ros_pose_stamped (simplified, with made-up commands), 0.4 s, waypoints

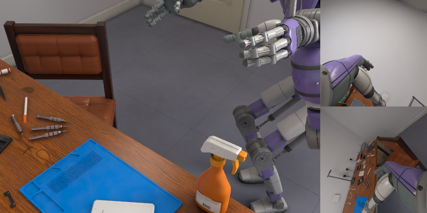R 512 -14 257, 53 83 -16, 73 -54 -41, 96, tips 15 -12 123, 21 106 124, 4 106 125, -13 107 122. L 429 478 426, 99 3 -15, -4 -93 -38, 96, tips 15 9 124, 21 -104 125, 4 -106 125, -12 -102 122. Camera 628 1025 748, -8 -76 -64, -99 11 0
right_pose: {position: {x: 0.5119, y: -0.0138, z: 0.2568}, orientation: {x: -0.729, y: -0.216, z: -0.490, w: 0.426}}
right_gripper: {position: 0.0960}
right_thumb: {thumb_x: 0.0149, thumb_y: -0.0120, thumb_z: 0.1231}
right_index: {index_x: 0.0211, index_y: 0.1056, index_z: 0.1242}
right_middle: {middle_x: 0.0039, middle_y: 0.1063, middle_z: 0.1253}
right_ring: {ring_x: -0.0126, ring_y: 0.1067, ring_z: 0.1216}
left_pose: {position: {x: 0.4288, y: 0.4781, z: 0.4256}, orientation: {x: -0.747, y: 0.138, z: -0.636, w: 0.135}}
left_gripper: {position: 0.0960}
left_thumb: {thumb_x: 0.0151, thumb_y: 0.0093, thumb_z: 0.1237}
left_index: {index_x: 0.0211, index_y: -0.1042, index_z: 0.1247}
left_middle: {middle_x: 0.0040, middle_y: -0.1056, middle_z: 0.1253}
left_ring: {ring_x: -0.0125, ring_y: -0.1023, ring_z: 0.1216}

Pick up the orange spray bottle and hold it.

right_pose: {position: {x: 0.5118, y: -0.0137, z: 0.2570}, orientation: {x: -0.729, y: -0.216, z: -0.490, w: 0.426}}
left_pose: {position: {x: 0.3975, y: 0.5313, z: 0.3744}, orientation: {x: -0.775, y: 0.202, z: -0.596, w: 0.055}}
left_gripper: {position: 0.0863}
left_thumb: {thumb_x: 0.0151, thumb_y: 0.0034, thumb_z: 0.1243}
left_index: {index_x: 0.0211, index_y: -0.0972, index_z: 0.1252}
left_middle: {middle_x: 0.0040, middle_y: -0.0979, middle_z: 0.1253}
left_ring: {ring_x: -0.0125, ring_y: -0.0973, ring_z: 0.1216}
